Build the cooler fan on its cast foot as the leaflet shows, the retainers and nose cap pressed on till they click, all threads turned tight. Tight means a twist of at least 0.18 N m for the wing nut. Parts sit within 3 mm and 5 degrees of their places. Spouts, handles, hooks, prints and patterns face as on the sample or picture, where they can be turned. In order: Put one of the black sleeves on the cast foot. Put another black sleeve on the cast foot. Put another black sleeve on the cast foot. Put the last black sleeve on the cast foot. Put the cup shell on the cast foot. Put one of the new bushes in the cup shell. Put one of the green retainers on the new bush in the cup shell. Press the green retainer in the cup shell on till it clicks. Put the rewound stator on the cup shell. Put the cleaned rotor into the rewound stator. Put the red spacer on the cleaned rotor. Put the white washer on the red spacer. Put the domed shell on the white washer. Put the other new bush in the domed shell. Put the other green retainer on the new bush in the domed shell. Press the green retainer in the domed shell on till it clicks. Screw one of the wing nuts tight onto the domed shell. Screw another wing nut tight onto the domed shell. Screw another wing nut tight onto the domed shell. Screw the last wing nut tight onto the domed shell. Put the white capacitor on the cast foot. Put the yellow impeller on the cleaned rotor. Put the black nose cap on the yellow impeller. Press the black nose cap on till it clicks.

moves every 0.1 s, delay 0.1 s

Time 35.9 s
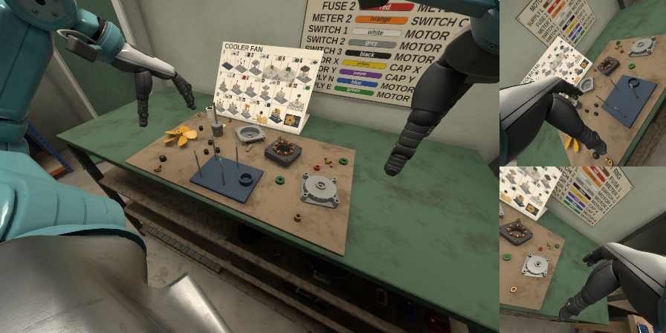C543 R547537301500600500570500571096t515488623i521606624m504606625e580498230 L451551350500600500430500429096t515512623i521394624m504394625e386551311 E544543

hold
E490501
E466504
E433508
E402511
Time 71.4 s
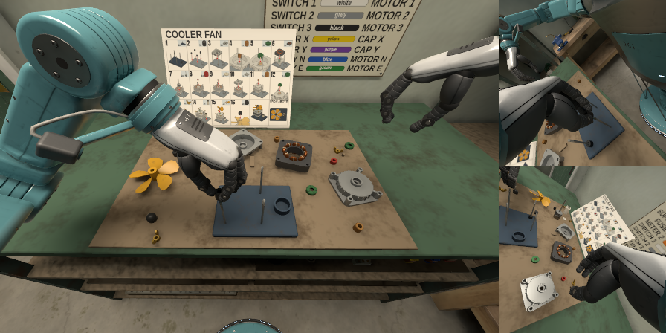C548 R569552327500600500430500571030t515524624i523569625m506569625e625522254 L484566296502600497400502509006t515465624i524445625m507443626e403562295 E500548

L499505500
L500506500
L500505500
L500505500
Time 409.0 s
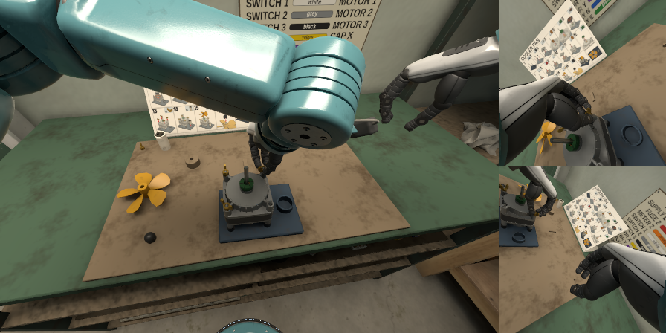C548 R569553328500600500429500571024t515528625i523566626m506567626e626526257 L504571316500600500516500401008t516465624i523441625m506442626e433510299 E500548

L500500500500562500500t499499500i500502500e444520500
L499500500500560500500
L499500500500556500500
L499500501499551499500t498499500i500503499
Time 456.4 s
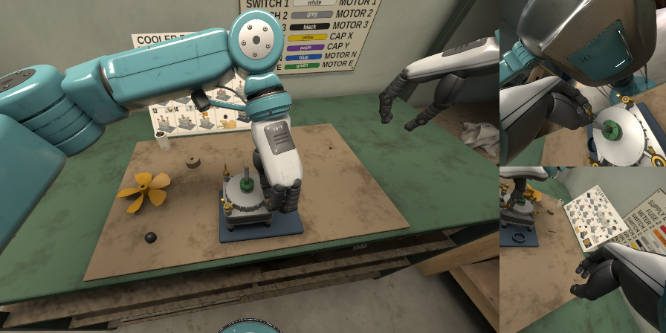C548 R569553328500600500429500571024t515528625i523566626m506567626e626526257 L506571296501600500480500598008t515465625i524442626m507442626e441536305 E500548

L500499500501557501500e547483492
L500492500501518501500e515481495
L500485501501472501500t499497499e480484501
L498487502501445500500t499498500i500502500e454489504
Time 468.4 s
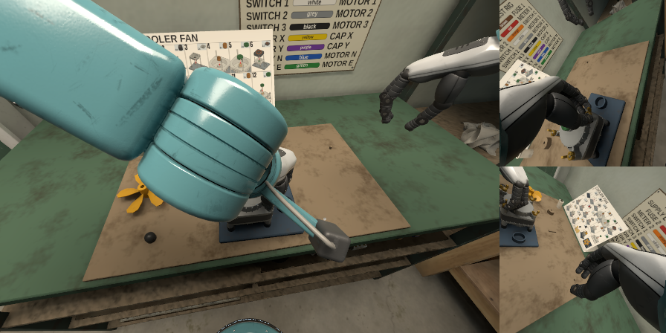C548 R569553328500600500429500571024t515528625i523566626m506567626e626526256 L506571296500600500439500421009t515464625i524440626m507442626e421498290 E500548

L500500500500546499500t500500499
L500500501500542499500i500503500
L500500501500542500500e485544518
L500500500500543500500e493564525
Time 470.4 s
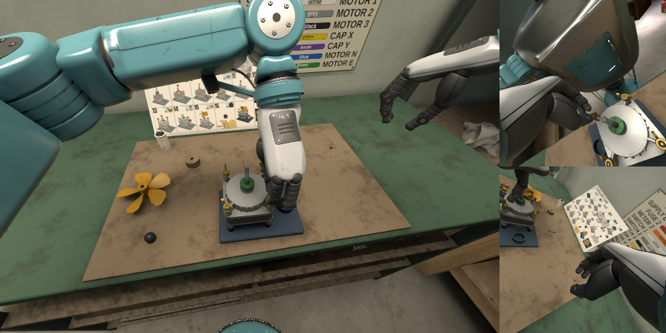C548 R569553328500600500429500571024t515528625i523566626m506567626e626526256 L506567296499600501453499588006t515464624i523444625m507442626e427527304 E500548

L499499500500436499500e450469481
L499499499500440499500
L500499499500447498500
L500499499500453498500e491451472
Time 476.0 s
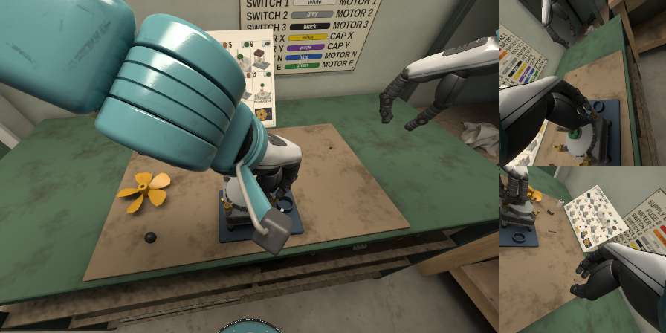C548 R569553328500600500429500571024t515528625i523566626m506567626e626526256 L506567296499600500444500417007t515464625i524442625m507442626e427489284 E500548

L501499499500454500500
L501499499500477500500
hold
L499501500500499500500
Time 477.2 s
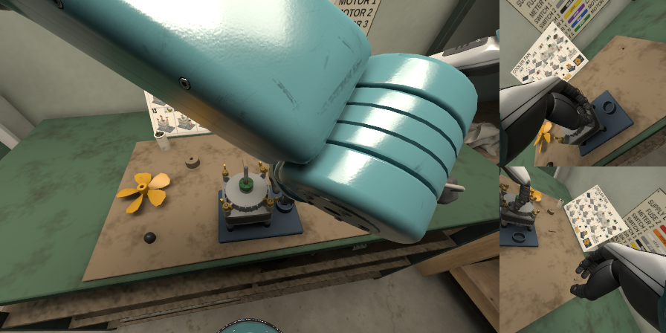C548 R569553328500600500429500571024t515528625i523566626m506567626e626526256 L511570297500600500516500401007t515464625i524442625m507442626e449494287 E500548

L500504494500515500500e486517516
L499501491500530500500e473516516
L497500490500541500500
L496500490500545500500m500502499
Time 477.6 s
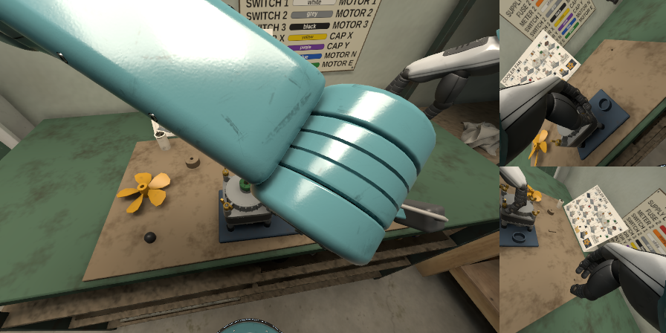C548 R569553328500600500429500571024t515528625i523566626m506567626e626526256 L510571294500600500488500401008t515464625i524442625m507440626e439500293 E500548

L495500491500540500500
L495500494500534500500m499505498
L495500495499530500500m499506498e466512502
L494501495499529500500m499507498
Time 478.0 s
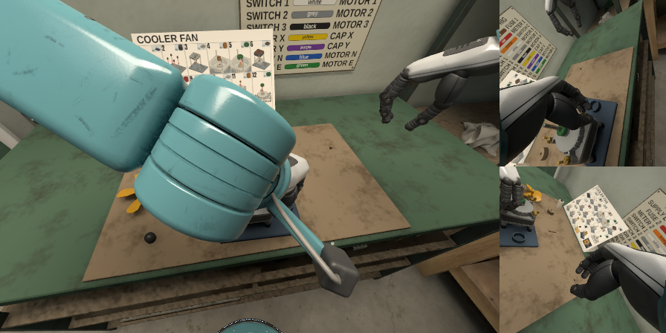C548 R569553328500600500429500571024t515528625i523566626m506567626e626526256 L509571292500600501437501422009t515464625i524442625m507438627e424506295 E500548

L493501496499529500500m500508497
L493501497499529500500m500509496
L492501498499529500500m500510496
L493501498499527500500m499511496
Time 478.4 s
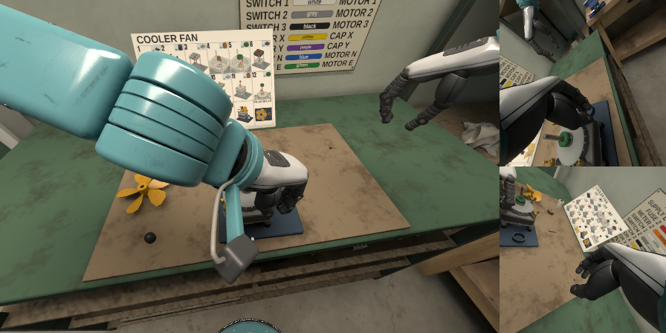C548 R569553328500600500429500571024t515528625i523566626m506567626e625526256 L506571291500600501411501454010t515464625i524442625m507437627e412513296 E500548

L494500498499517500500m499512495
Lm499514494
Lm499515494
Lm499516493
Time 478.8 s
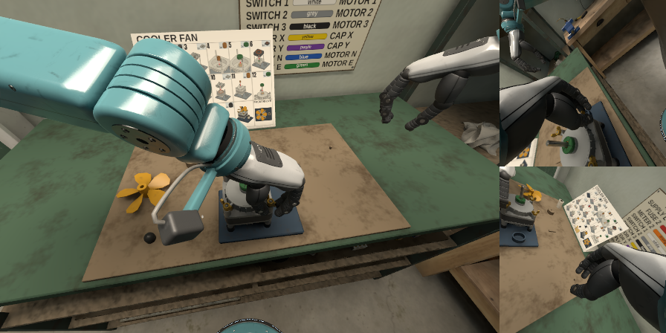C548 R569553328500600500429500571024t515528625i523566626m506567626e625526256 L505571291501600501404501474010t515464625i524442625m507437627e409516296 E500548

Lm499516493
L498501499500499501500m499517492
Lm499517492
Lm499517492
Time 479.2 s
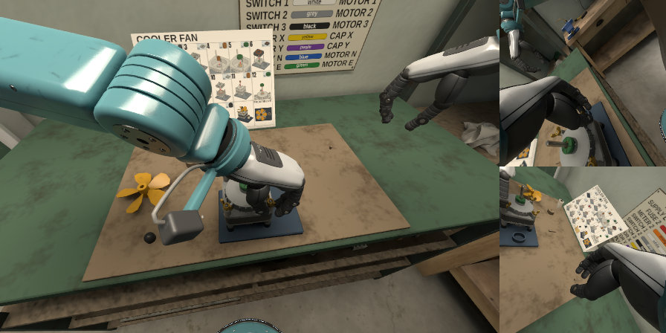C548 R569553328500600500429500571024t515528625i523566626m506567626e625526256 L505571291501600501403501474009t515464625i524442625m506439627e409516296 E500548

L497500499499499501500m500517492
Lm500517491
Lm499518491
hold
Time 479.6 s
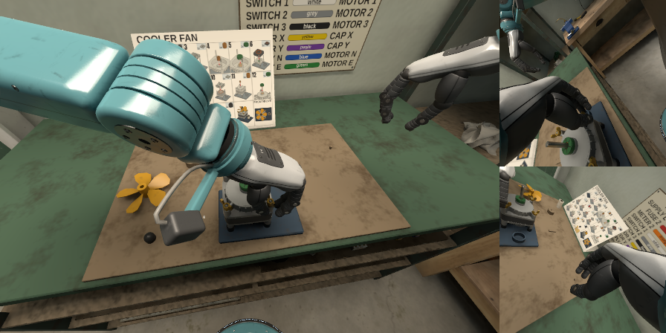C548 R568553328500600500429500571024t515528625i523566626m506567626e625526256 L505571291501600501403501474008t515464625i524442625m508440626e409516296 E500548

Lm497518491
Lm498518490
L496500499
hold
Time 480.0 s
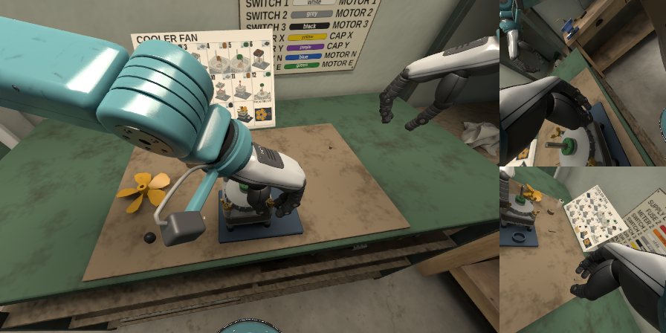C548 R568553328500600500429500571024t515528625i523566626m506567626e625526256 L506571290501600500403501474008t515464625i524442625m503441626e409516296 E500548

hold
hold
Lm503518490
hold
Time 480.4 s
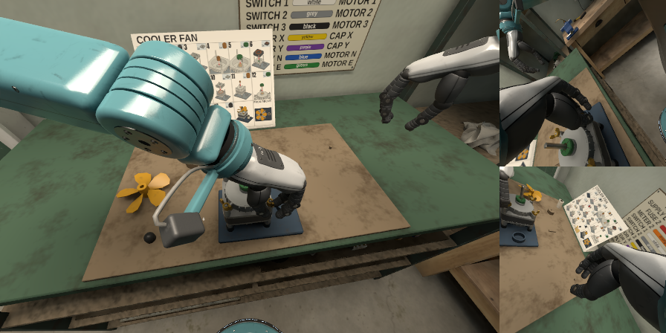C548 R568553328500600500429500571024t515528625i523566626m506567626e625526256 L506571290501600500403501475008t515464625i524442625m502441625e409516296 E500548

hold
L498499502t500501500i500498500m503517490
L500499502t500507500i500493500m504511491
Lt500508500i500492500m503507492
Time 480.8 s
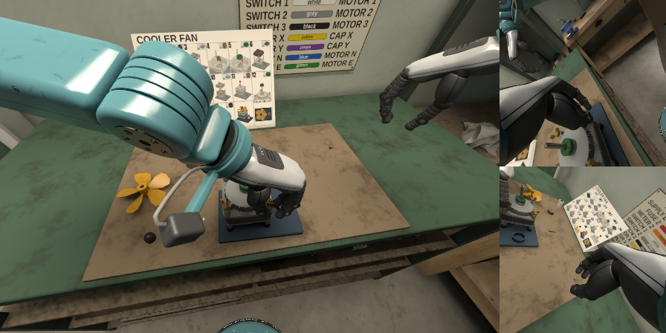C548 R569553328500600500429500571024t515528625i523566626m506567626e625526256 L506571291501600500403501474008t515465625i524441625m507443625e410516296 E500548

L499497500m500504494
Lm500502496
L499498500m500501498
Lm500499500
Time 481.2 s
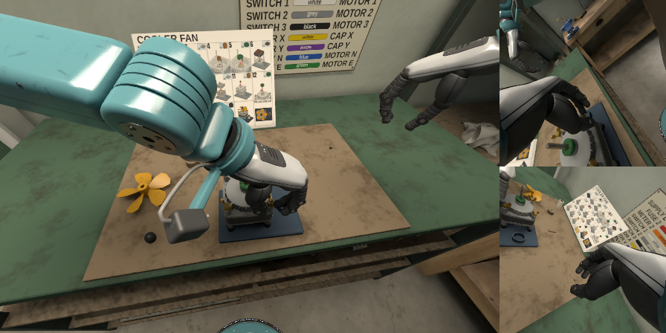C548 R569553328500600500429500571024t515528625i523566626m506567626e626526256 L506570291500600500403501474019t515472625i524435625m509443620e410516296 E500548

Lm500497501
Lm500496502
Lm500495503
Lm499494504
hold
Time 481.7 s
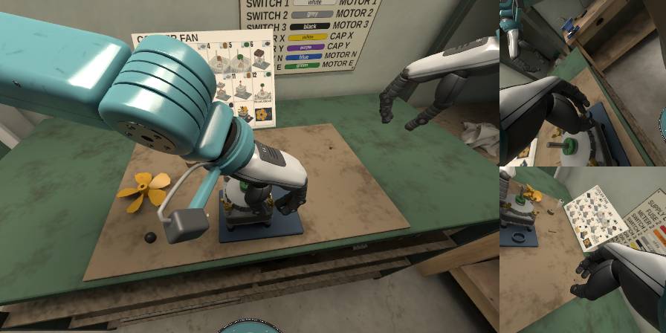C548 R569553328500600500429500571024t515528625i523566626m506567626e626526256 L506570291500600500404500473022t515472625i524434625m509438623e411515296 E500548

L500496500m498497502
L500488500m498498501e499491496
L498476502
L495464505500499500500
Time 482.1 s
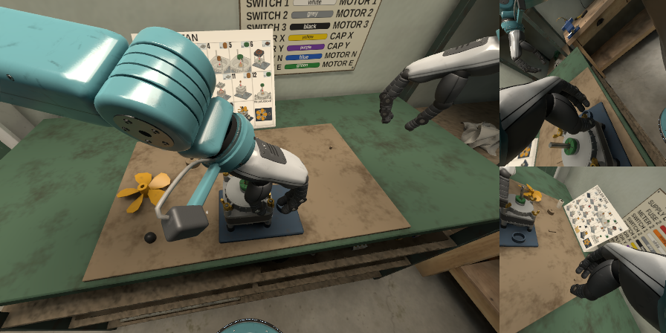C548 R569553328500600500429500571024t515528625i523566626m506567626e626526256 L506567291500600500404500473024t515472625i524434625m507434625e410513295 E500548

L486462513500498500500t500505500i500495500m500495500
L475469524500496500500t500511500i500489500m500489500
L466482532500495500500t500511500i500489500m500489500
L461495536500494500500t500508500
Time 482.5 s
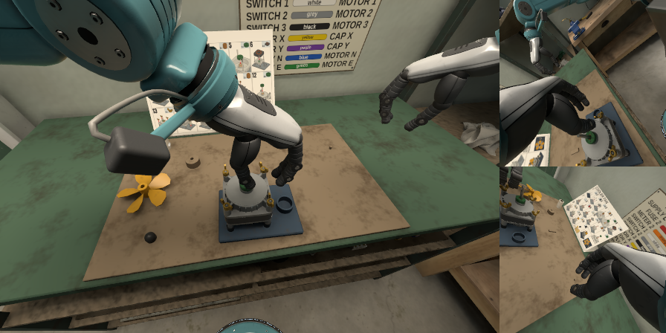C548 R569553328500600500429500571024t515528625i523566626m506567626e626526256 L498553298500600500405500469038t515479625i524427625m507426625e401512290 E500548

L460504537500494500500e469516487
L460507537500494500500e473515487
L460507538500494500500e477516488
L460507538500493500500e480515489
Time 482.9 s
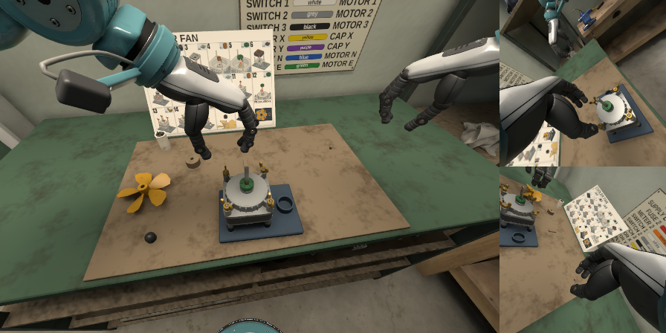C548 R569553329500600500429500571024t515528625i523566626m506567626e626526257 L482555314501600500408501461048t515485625i524422625m507422625e389520285 E500548

L460508538500493501500e482513489
L460506537501494501500
L460507536501494500500
L460507538501494500500
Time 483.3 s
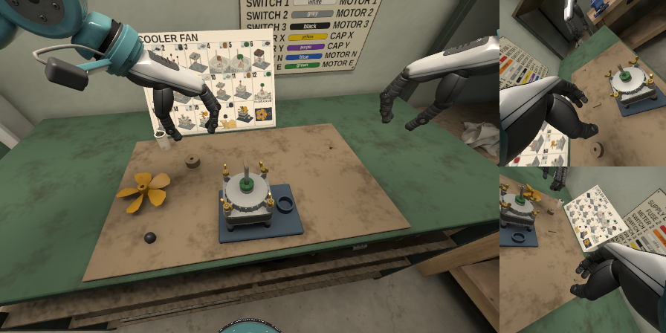C548 R569553328500600500429500571024t515528625i523566626m506567626e626526256 L465557329501600500412501453048t515485625i524422625m507422625e383524281 E500548

L460507538500494500500
L460507537500494500500
L460507537501493500500e498504499
L460507538501493501500
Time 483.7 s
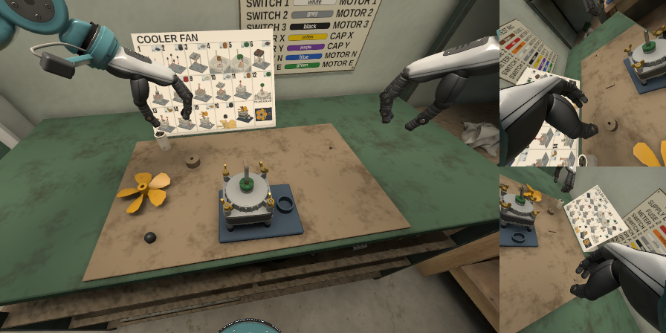C548 R569553328500600500429500571024t515528625i523566626m506567626e626526256 L449560345502600500416502446048t515485625i524422625m507422625e381528280 E500548

L461509537501494501500
L463516535500494500500
L469525529500495500500
L479533520501497500500
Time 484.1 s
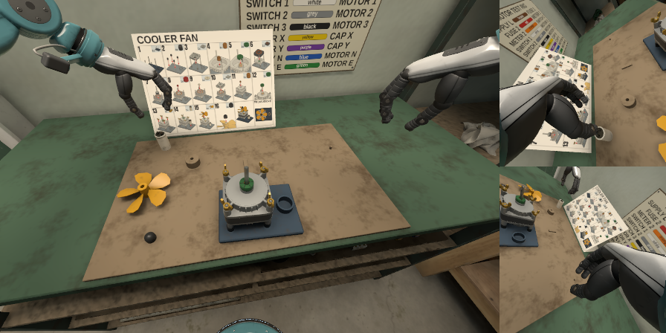C548 R569553328500600500429500571024t515528625i523566626m506567626e626526256 L433566360502600500421502438048t515485625i524422625m507422625e383532283 E500548

L488534511501498500500
L495527505
L499516501
hold
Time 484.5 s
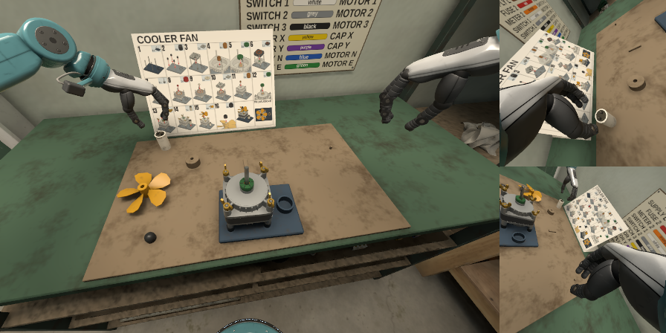C548 R569553328500600500429500571024t515528625i523566626m506567626e626526256 L428578364502600501423502436048t515485625i524422625m507422625e383537284 E500548

hold
hold
hold
hold
L504505496e498497498
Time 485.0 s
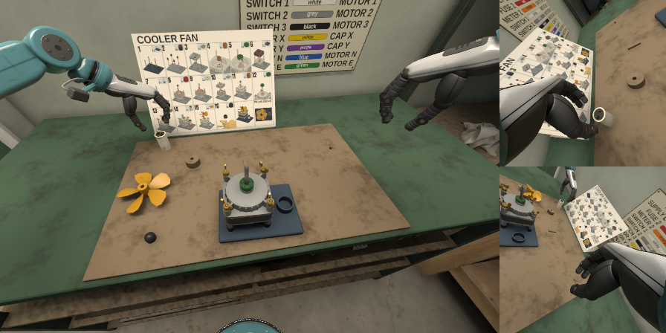C548 R569553328500600500429500571024t515528625i523566626m506567626e626526256 L428579364502600501423502436048t515485625i524422625m507422625e383537284 E500548

L506510493500500501500
L505513494
L503514497
L501515499
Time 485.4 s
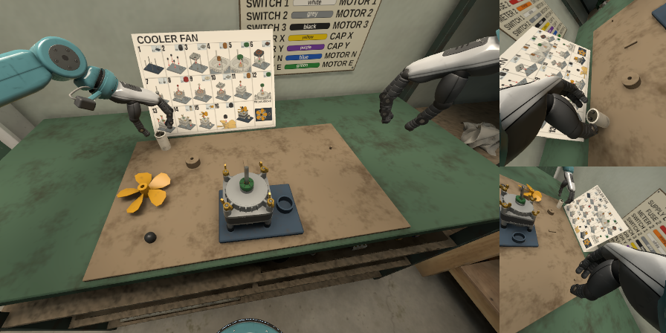C548 R569553328500600500429500571024t515528625i523566626m506567626e626526256 L430583362501600501423501437048t515485625i524422625m507422625e382538282 E500548

L500515500
L500513500
L500512500
L500507500
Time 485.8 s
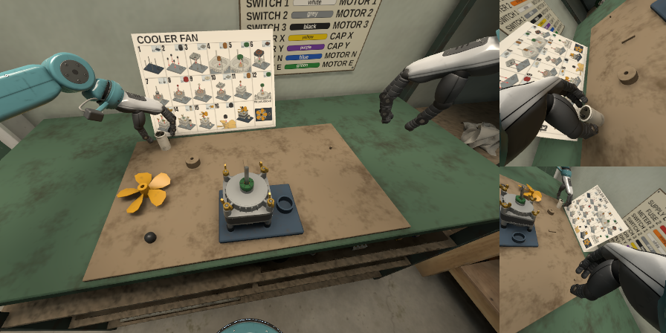C548 R569553328500600500429500571024t515528625i523566626m506567626e626526256 L430589362501600501423501436048t515485625i524422625m507422625e382540282 E500548

hold
hold
Lt500493500i500505500m500505500
hold
Lt500494500m500505500
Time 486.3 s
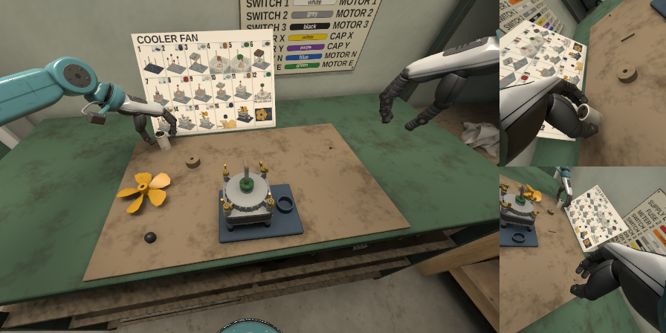C548 R569553328500600500429500571024t515528625i523566626m506567626e626526256 L430590362501600501423501436040t515480625i524426625m507425625e381541282 E500548

Lt500495500i500504500m500505500
Lt500495500i500504500m500505500
Lt500495500i500504500m500505500
Lt500495500i500504501m500505500
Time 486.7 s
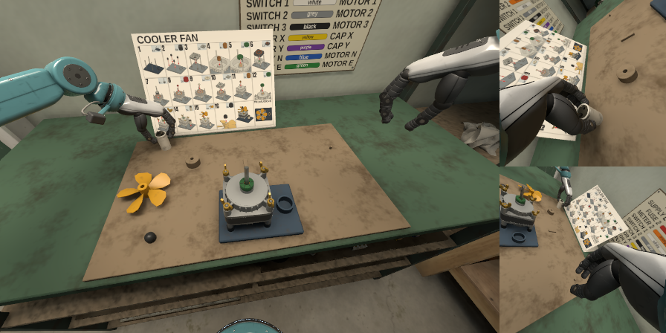C548 R569553328500600500429500571024t515528625i523566626m506567626e626526256 L430590362501600501423501436029t515475625i524430625m507431625e381541282 E500548

Lt500494500i500504501m500505500
Lt500499500i500505500m500500499
L500501500t500496499i500503499m500502499
Lt501491497i499504498m500505498
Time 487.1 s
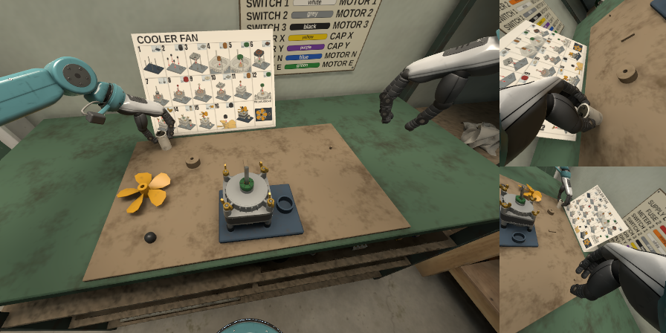C548 R569553328500600500429500571024t515528625i523566626m506567626e626526256 L430590362501600501423501436026t515474625i524433626m507432625e381541282 E500548

Lt501487497i499505499m499506499
Lt501488497i499505499
hold
Lt501490497m500505498
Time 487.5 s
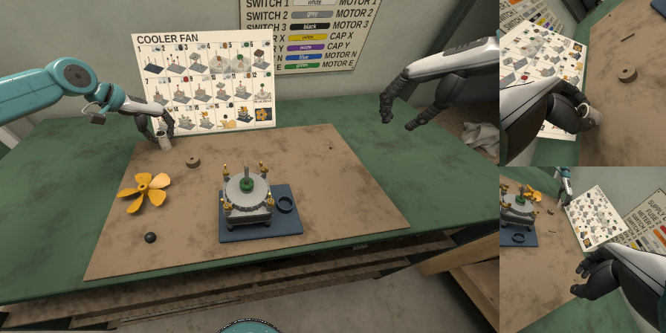C548 R569553328500600500429500571024t515528625i523566626m506567626e626526256 L430590362501600501423501436025t515472625i524433626m506433626e381541282 E500548

hold
hold
L500491500
L502482498500499500500
L510471494500498500500
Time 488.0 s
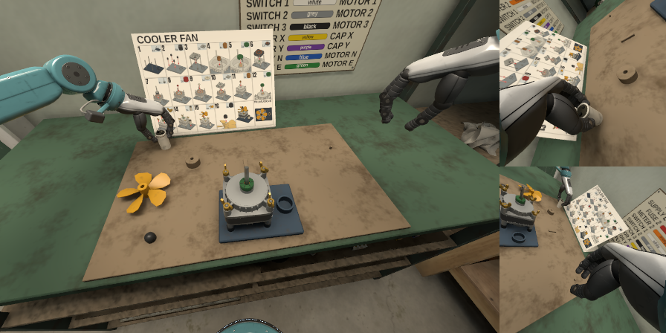C548 R569553328500600500429500571024t515528625i523566626m506567626e626526256 L431586361501600501423501436025t515473624i524433626m506433625e381539282 E500548

L520466488500498500500
L532468480500497500500e499482497
L540475475500495500500e500480497
L544480472500495500500t500487497i499506498m500506498
